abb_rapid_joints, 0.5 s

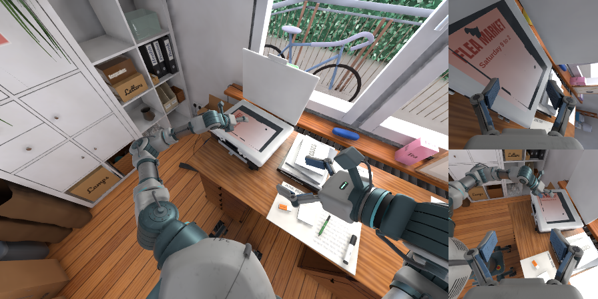R joints 96 27 -32 127 -82 88 25, 325 2 479, 26 77 -58, 96 -23 12, 96. L joints 63 65 -47 113 58 -59 -95, 608 312 230, 77 -21 -60, 33 -68 65, 87. Torso joints 292. Base. Camera 100 44 813, 46 33 -83, 59 -81 0
T_ROB_R: MoveAbsJ [96.1,27.1,-32.4,127.2,-82.1,88.3,24.5], vmax, fine, tool0;
T_ROB_R: g_MoveTo 96.0;
T_ROB_L: MoveAbsJ [62.7,65.2,-47.4,112.8,57.9,-59.1,-94.9], vmax, fine, tool0;
T_ROB_L: g_MoveTo 86.5;
Set_torso [291.7];
Set_base [0.0,0.0,0.0];

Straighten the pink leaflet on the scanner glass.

T_ROB_L: MoveAbsJ [71.8,55.9,-53.0,98.9,61.8,-66.1,-122.0], vmax, fine, tool0;
T_ROB_L: g_MoveTo 90.7;
Set_base [0.0,0.2,0.0];
